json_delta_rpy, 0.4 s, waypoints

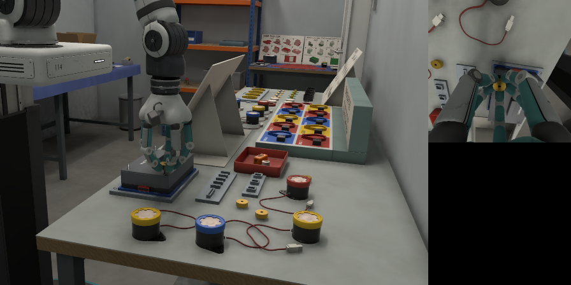R 454 -117 879, 0 0 -100, -71 71 0, 19, tips 0 -18 145, 17 -6 146, 11 14 146, -10 14 146, -17 -6 146. Base. Camera 758 -904 1168, -24 93 -28, 97 26 4

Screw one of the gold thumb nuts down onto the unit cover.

{"arm": {"position": {"x": 0.0, "y": 0.0, "z": -2.0}, "rotation": {"roll": 0.0, "pitch": 0.1, "yaw": -0.2}, "grip": 0.03, "thumb": {"thumb_x": 0.0, "thumb_y": 7.4, "thumb_z": -3.9}, "index": {"index_x": -13.3, "index_y": 5.6, "index_z": -7.9}, "middle": {"middle_x": -8.1, "middle_y": -10.7, "middle_z": -6.9}, "ring": {"ring_x": 7.7, "ring_y": -12.2, "ring_z": -7.9}, "little": {"little_x": 12.9, "little_y": 5.7, "little_z": -7.7}}, "base": {"forward": 0.3, "left": 0.4, "turn_left": 0.0}}
